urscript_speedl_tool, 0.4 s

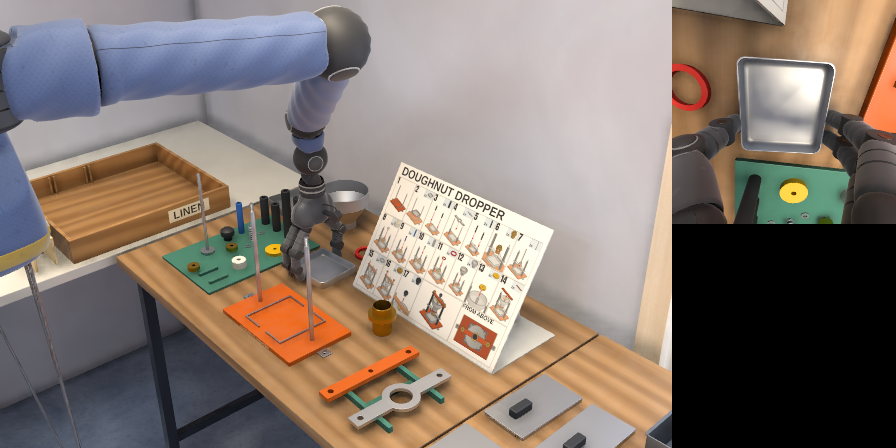R -82 1012 1679, 0 100 0, -73 0 -68, 105, tips 0 -66 177, 15 62 178, -15 61 178. Base. Camera 1036, -2 48 88, 100 3 0

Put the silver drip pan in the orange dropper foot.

speedl(in_tool([0.011, 0.025, -0.079, 0.00, 0.00, 0.00]), a=5)
rq_move(104)
set_thumb([0.000, 0.000, 0.000])
set_index([0.000, 0.000, 0.000])
set_middle([0.000, 0.000, 0.000])
set_base([0.000, 0.000, 0.000])
